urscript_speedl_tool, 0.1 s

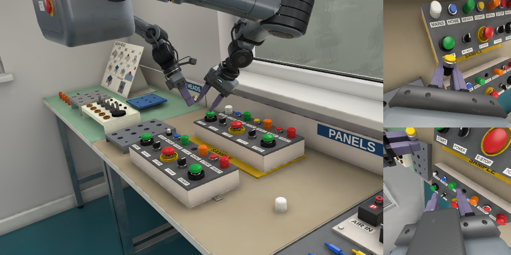R 11 396 1192, -54 79 28, 70 61 -36, 43. L -50 451 1380, 40 90 -19, 10 -25 -96, 20. Base. Camera 601, -4 37 93, 100 10 0

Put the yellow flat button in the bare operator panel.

speedl(in_tool([0.000, 0.000, 0.000, 0.00, 0.00, 0.00]), a=5) # right
rq_move(137) # right
speedl(in_tool([0.015, 0.176, 0.031, -0.16, 0.35, 0.67]), a=5) # left
rq_move(255) # left
set_base([0.000, 0.000, 0.00])
